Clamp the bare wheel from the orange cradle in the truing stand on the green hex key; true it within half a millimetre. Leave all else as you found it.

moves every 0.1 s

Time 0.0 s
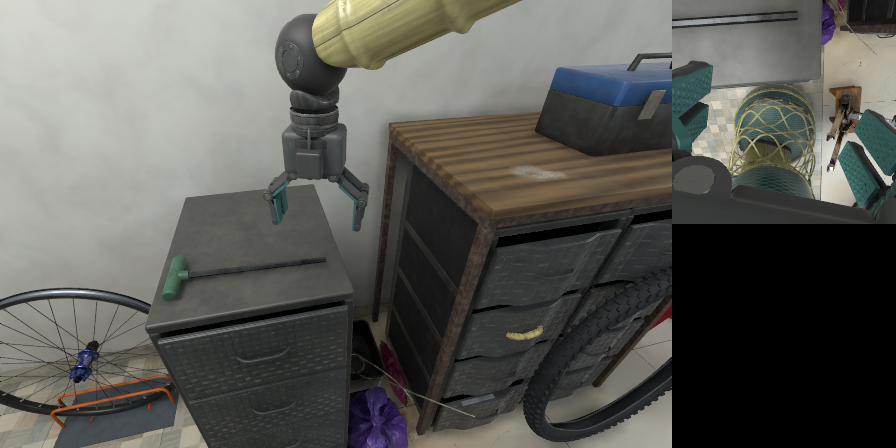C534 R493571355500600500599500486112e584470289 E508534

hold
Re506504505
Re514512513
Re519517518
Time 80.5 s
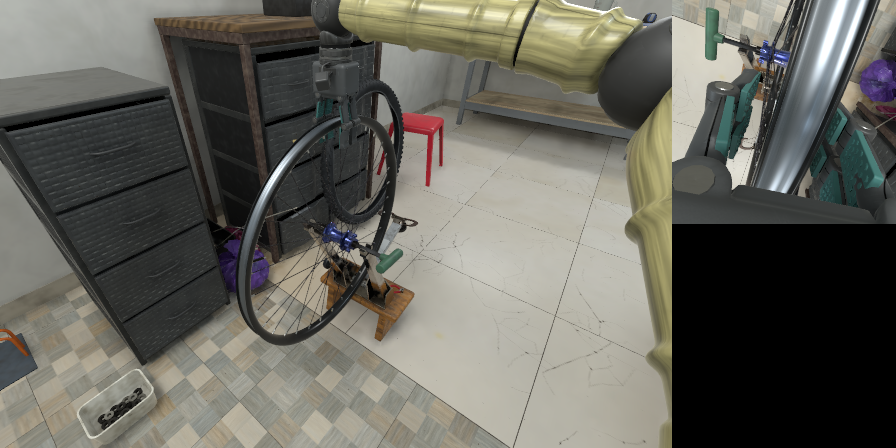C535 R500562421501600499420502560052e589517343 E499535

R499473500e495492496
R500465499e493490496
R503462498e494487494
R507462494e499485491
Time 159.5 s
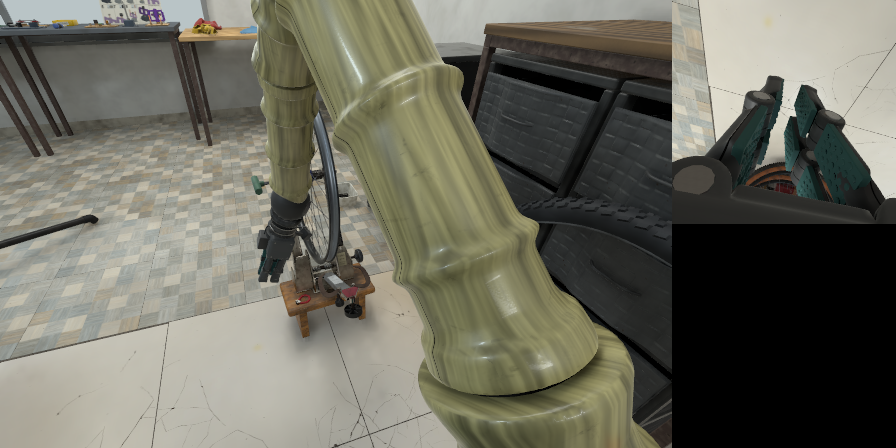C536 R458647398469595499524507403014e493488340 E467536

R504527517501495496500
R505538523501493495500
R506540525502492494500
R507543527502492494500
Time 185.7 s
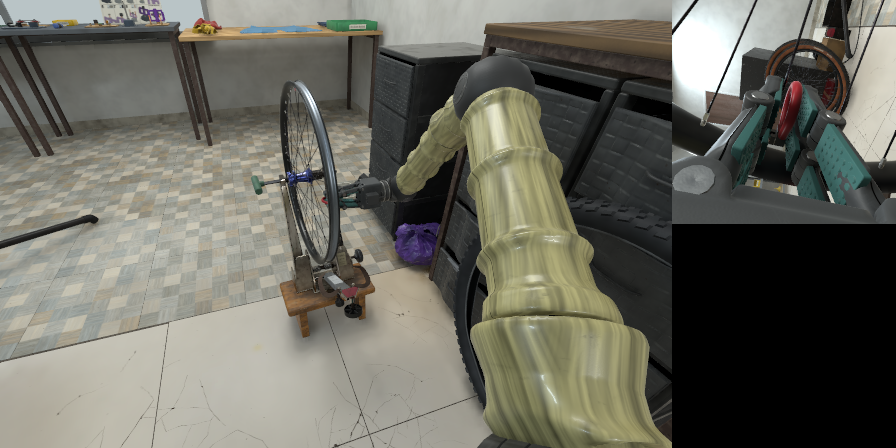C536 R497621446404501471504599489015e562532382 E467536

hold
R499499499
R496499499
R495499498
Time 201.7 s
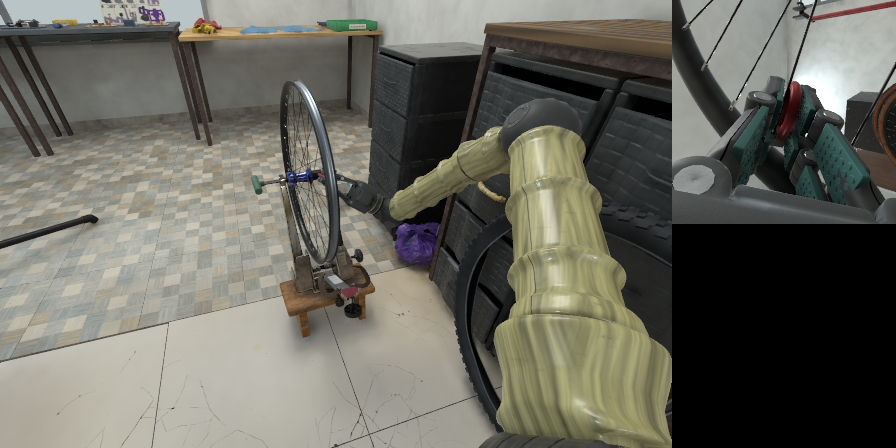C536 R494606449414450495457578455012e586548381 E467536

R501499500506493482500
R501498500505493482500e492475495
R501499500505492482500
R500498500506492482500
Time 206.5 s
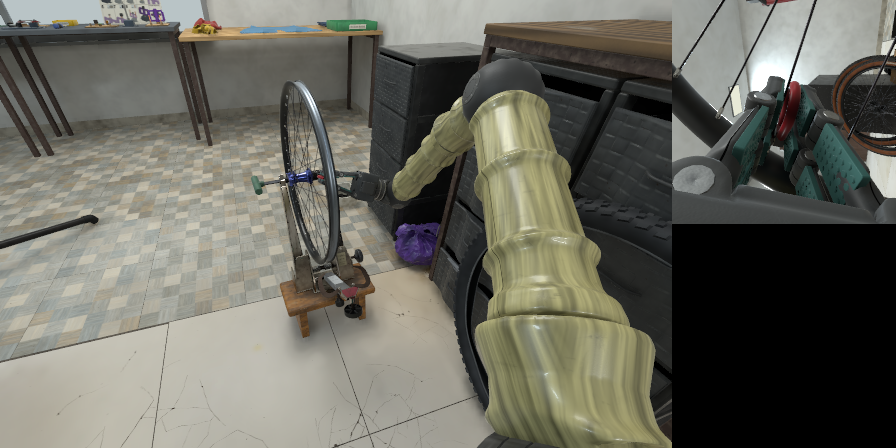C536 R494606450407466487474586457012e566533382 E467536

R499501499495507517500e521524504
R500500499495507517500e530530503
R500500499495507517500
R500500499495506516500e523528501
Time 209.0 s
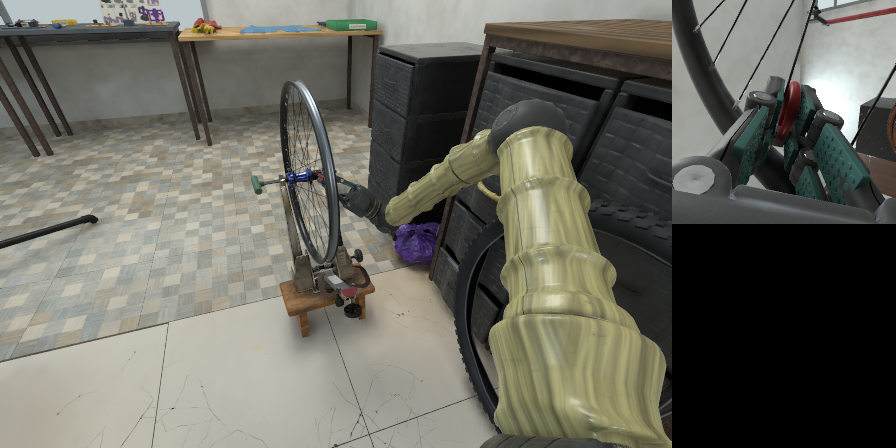C536 R493606449418443499450574455012e582549382 E467536

R502497501505494483500
R501498500505493482500
R501498500506493482500
R500498500506493482500
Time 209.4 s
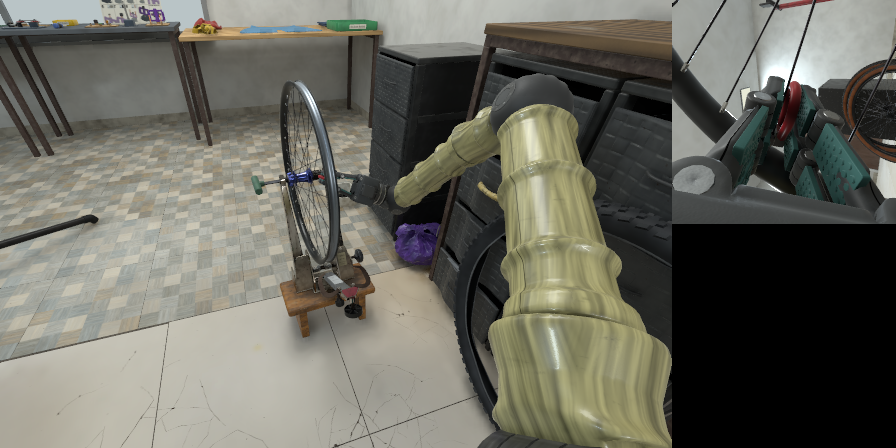C536 R494606449407465487474586457012e579538381 E467536

R500498500506493482500
R500498500505493482500e485476495
R500498500505493482500
R500498500506493482500
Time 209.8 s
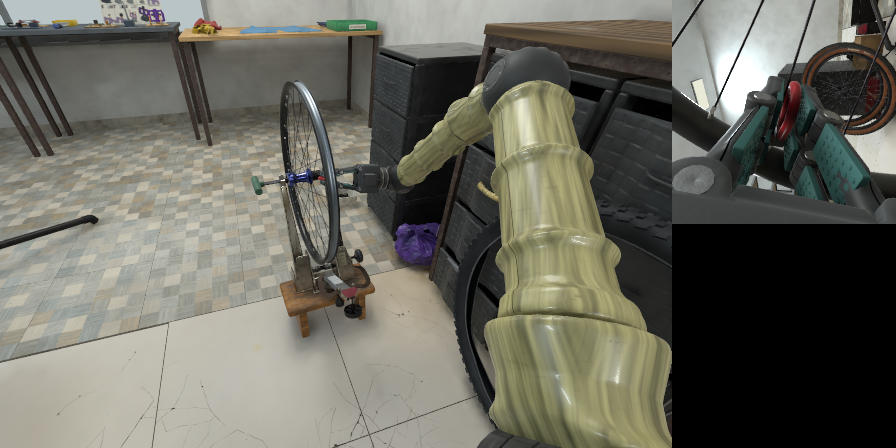C536 R494606449404491475501593462012e572529379 E467536

R500498499506493482500
R499498500505493482500
R499498500505493482500
R499498499506493482500e475481494
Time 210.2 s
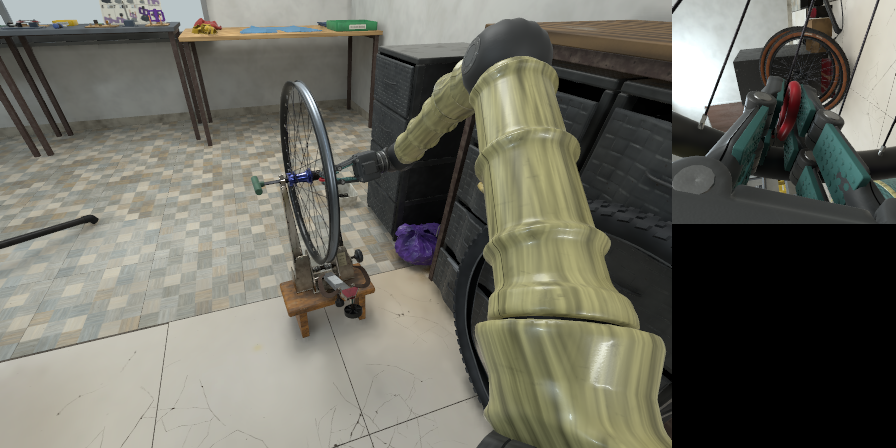C536 R495605450408517466528591471012e561520377 E467536

R499498499506493482500
R498498499505493482500
R498498499505493482500
R498499499506494483500
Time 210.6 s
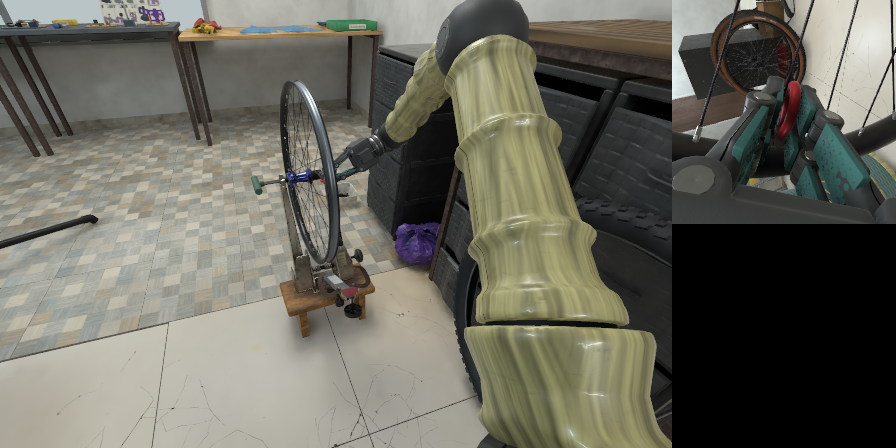C536 R495605450419542459553583481012e549513374 E467536

R498499499506494483500
R498499499506493482500e458488491
R497499499506493482500e449491491
R497499499505493482500e443494490
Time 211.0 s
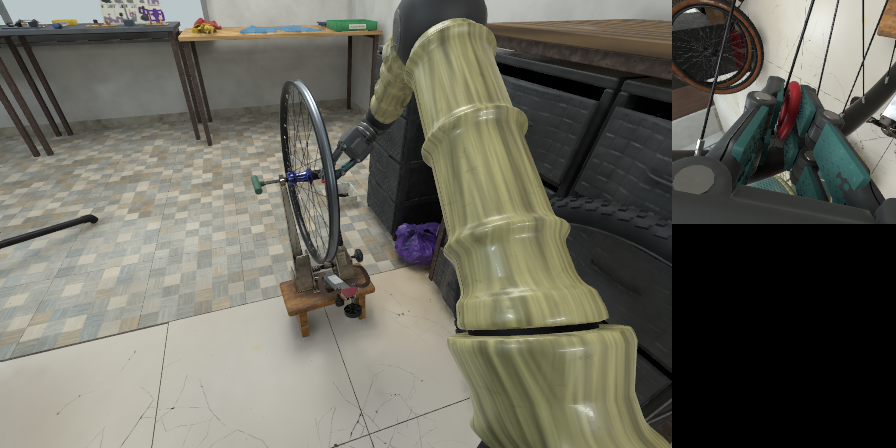C536 R495604450436563456573568494012e533508371 E467536

R497499499505493482500e442497489
R497500498505493483500
R497500498503496489500
hold
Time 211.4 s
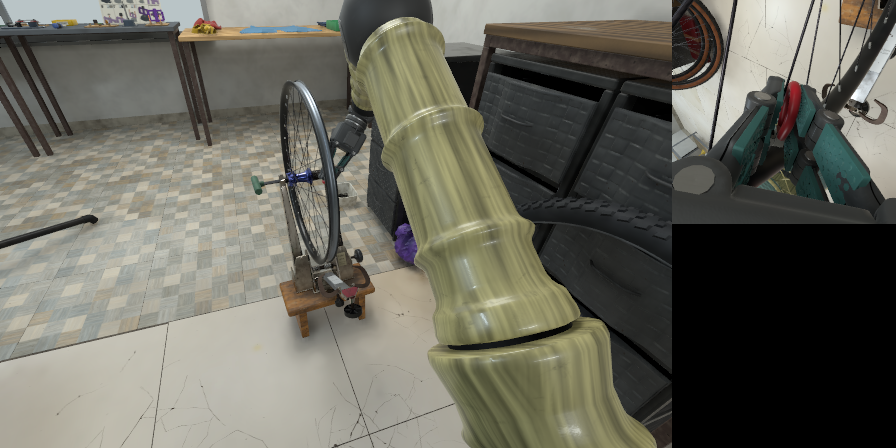C536 R495604450453576456584554503012e515508367 E467536

hold
hold
R497501499499501502500
R497501499499502505500
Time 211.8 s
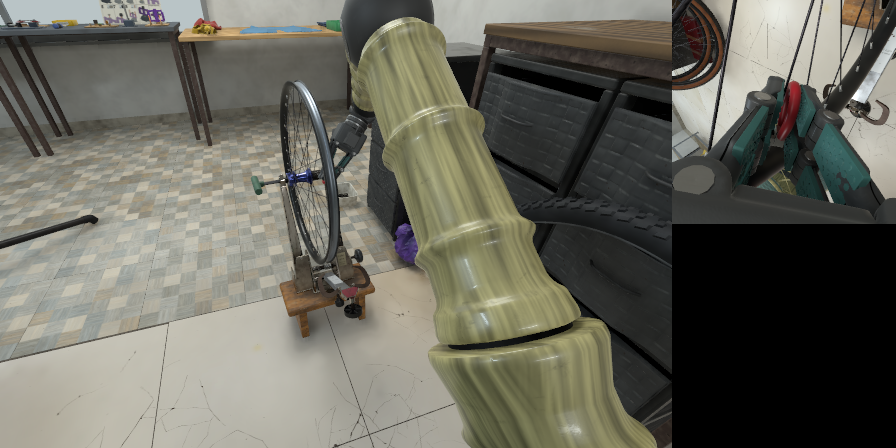C536 R495604450451575456583555502012e515508367 E467536

R497502500498503507500
R497502501498503507500
R497503502498502505500
R496502502499501504500
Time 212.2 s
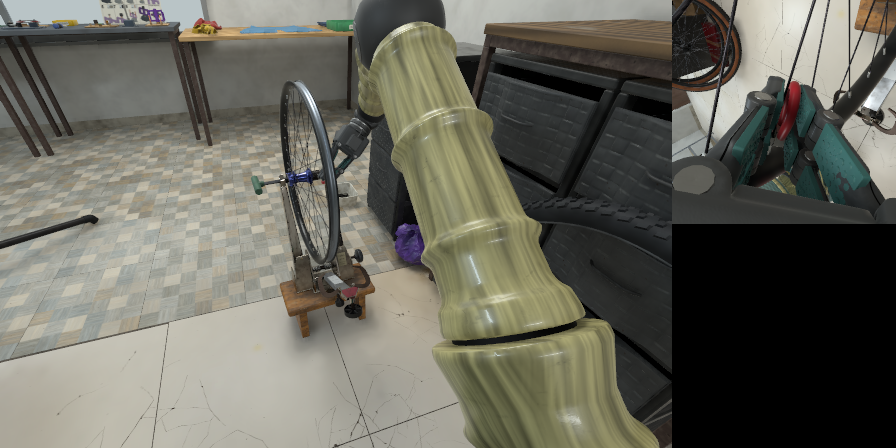C536 R495605451444570455579562498012e520509369 E467536

R497501501498503508500
R498501500496506514500
R498501499495507517500
R499501499495507518500e535507508
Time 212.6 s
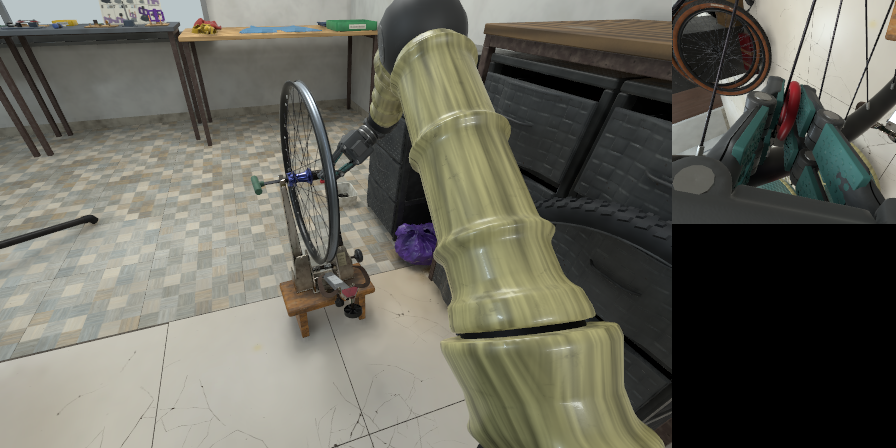C536 R494605451428555457565576488012e528511372 E467536

R499500499495507518500
R499500499495507517500
R499500499495507517500
R499501499495507517500
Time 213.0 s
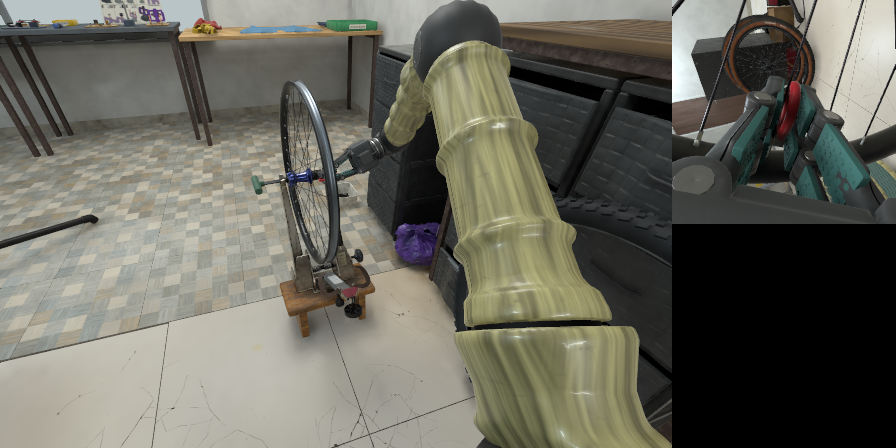C536 R494605451413531462541588477012e541515375 E467536

R499501499495507517500
R499500499495507517500e530514506
R499500498495507517500
R499501498495507517500
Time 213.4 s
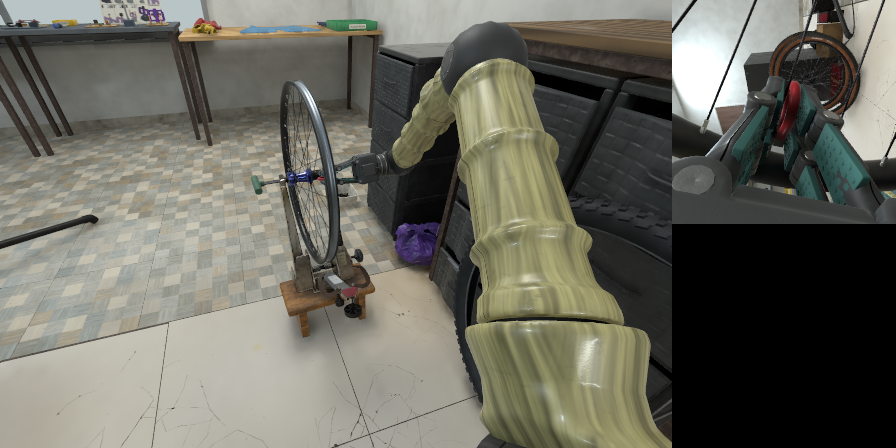C536 R494606451405505470515593467012e554521378 E467536

R499500499495507517500
R499500499495507517500
R499500499495507517500
R499500499495507517500
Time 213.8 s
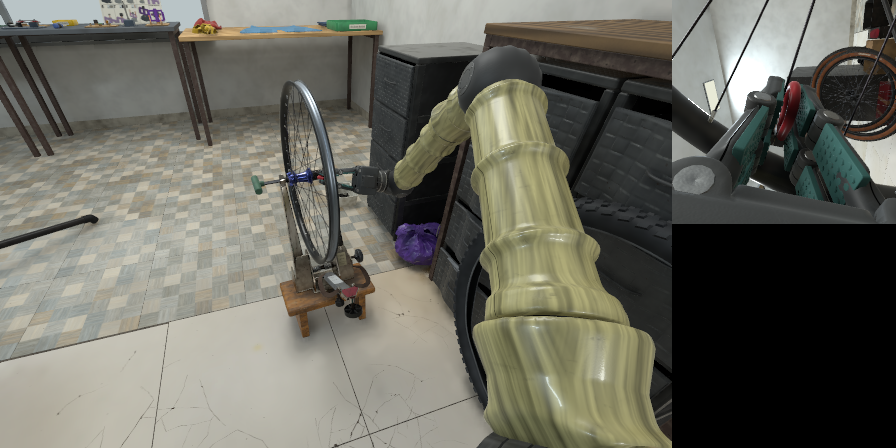C536 R494606451404478481488591459012e563529381 E467536

R500500499495507517500
R500500499495507517500e520523505
R500501499495507517500
R500501499495507517500e524528504
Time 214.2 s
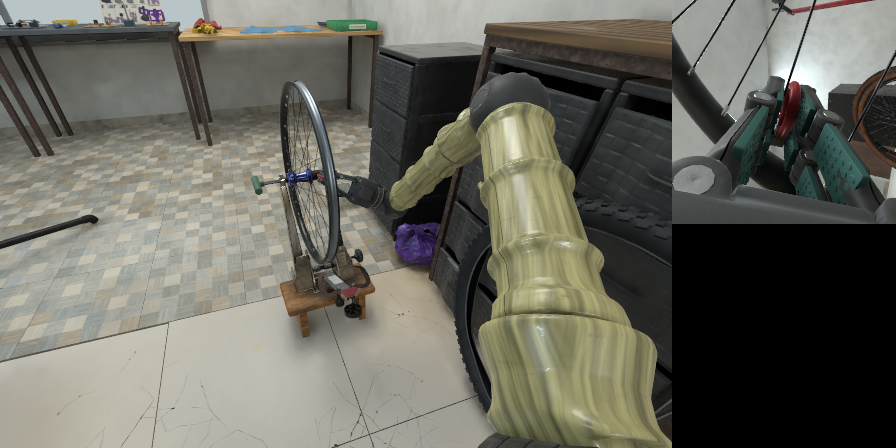C536 R493607450412454493461581456012e570538383 E467536

R500500499495507517500e529531502
R500499500495506516500
R498499498497504510500
R496499496
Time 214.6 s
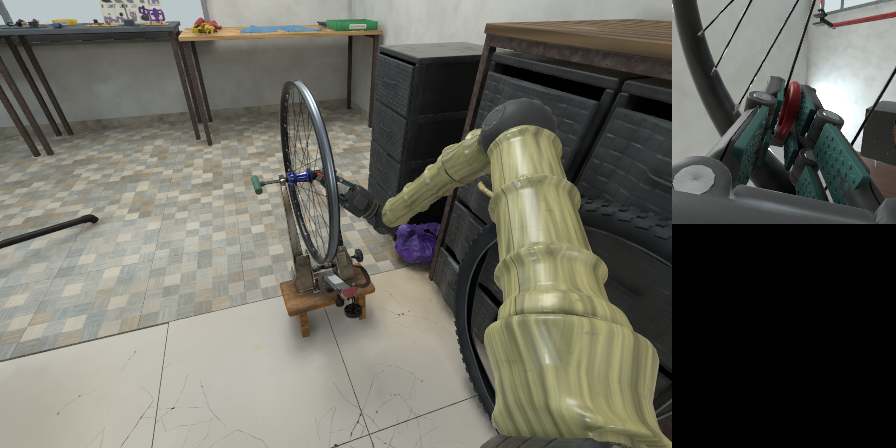C536 R493606450422438502444569455012e578548384 E467536

R498498495
hold
R500498498
hold
R501499499
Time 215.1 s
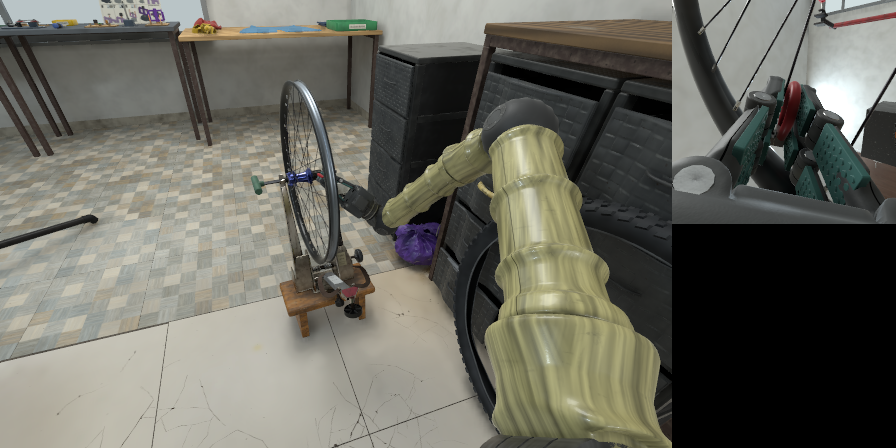C536 R493606449422438502444569455012e578548383 E467536

hold
R501499499
R501498499
R502498499
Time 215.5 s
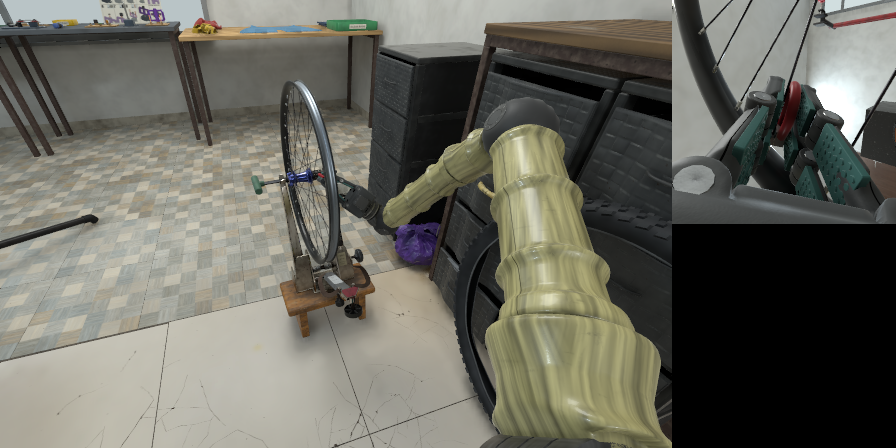C536 R493606449421438502444569455012e579548383 E467536

hold
R500499499
R498500499
hold
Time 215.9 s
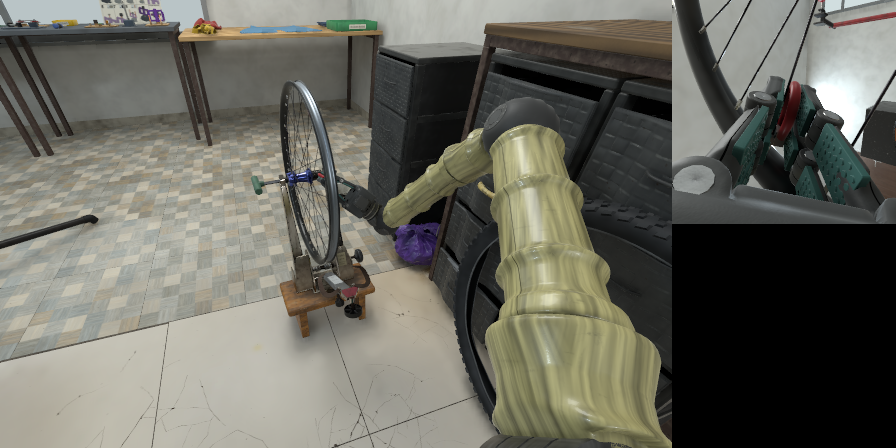C536 R493606449422438502444570455012e579548383 E467536

R497499498
hold
R499499499
R500498499500500500500
hold
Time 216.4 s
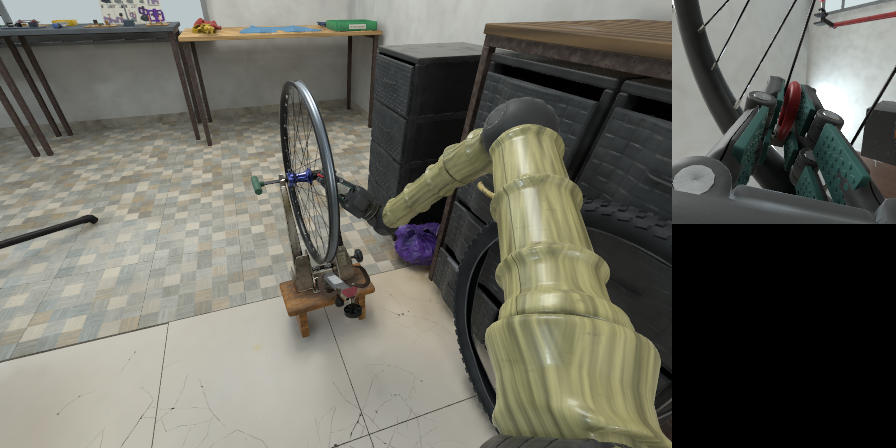C536 R493606449422438502444569455012e579548383 E467536

R499499500
hold
hold
hold
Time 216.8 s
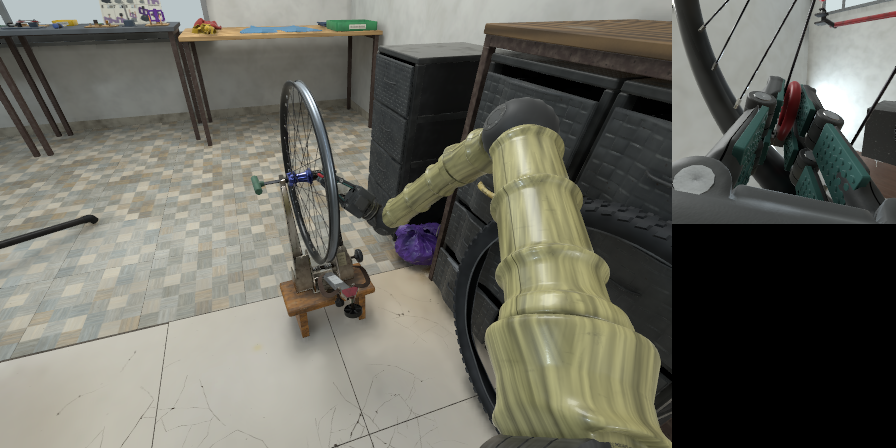C536 R493606449422438502444569455012e579548383 E467536

R501499500502497493500
R502499500504495486500
R502497500505494483500
R501498500505493482500
